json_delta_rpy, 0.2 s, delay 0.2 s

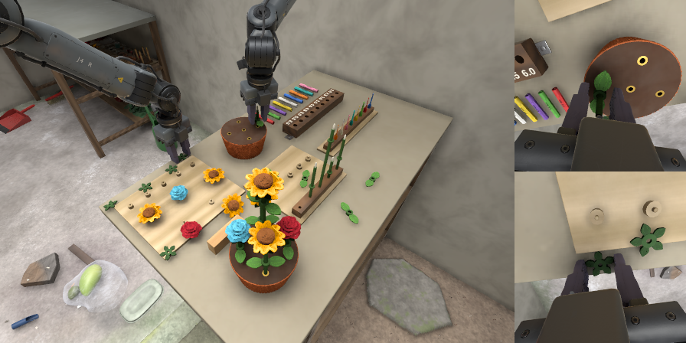R 17 -174 13, 0 1 -100, 55 -84 0, 37. L 39 76 107, -12 -1 -99, 6 -100 0, 30. Base. Camera 723 -150 601, -67 22 -71, 32 95 -2

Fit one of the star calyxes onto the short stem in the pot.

{"right": {"position": {"x": -0.1, "y": 0.1, "z": 2.0}, "grip": 0.29}, "left": {"position": {"x": 0.9, "y": -0.4, "z": 22.0}}}
